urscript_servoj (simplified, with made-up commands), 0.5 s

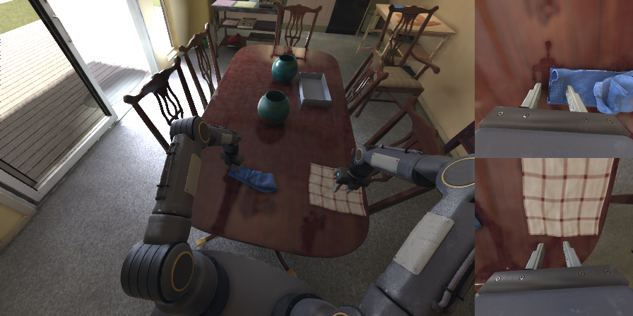R joints 9 52 3 80 -30 49 3, 559 -255 872, 0 0 -100, 17 -98 0, 38. L joints 10 75 -1 59 -21 46 -6, 602 237 744, -1 -6 -100, -18 -98 7, 50. Torso joints 569. Base. Camera 45 24 1577, 59 20 -78, 32 -95 0
right: servoj([0.1489, 0.9157, 0.0524, 1.3908, -0.5258, 0.8581, 0.0597])
right: rq_move(167)
left: servoj([0.1690, 1.3030, -0.0230, 1.0270, -0.3647, 0.8066, -0.0965])
left: rq_move(139)
set_torso([0.569])
set_base([0.000, 0.000, 0.0000])

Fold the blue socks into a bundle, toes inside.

right: servoj([0.1486, 0.9150, 0.0527, 1.3908, -0.5256, 0.8592, 0.0597])
left: servoj([0.1711, 1.3089, -0.0222, 1.0232, -0.3645, 0.8042, -0.0994])
left: rq_move(162)
